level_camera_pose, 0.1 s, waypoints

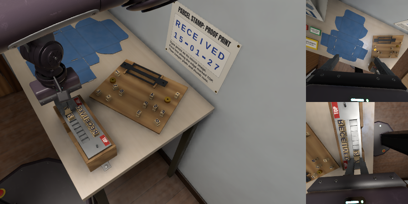R -216 526 367, 0 100 0, -79 0 -61, 15. L -226 239 747, 0 100 0, 82 0 -57, 110. Base. Camera 635, 7 79 61, 100 -8 0
R446632342500600500421500439015 L444560437500600500582500443110 B500500500

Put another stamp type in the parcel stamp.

R446636342500600500421500439000 L444560437499600500581500442110
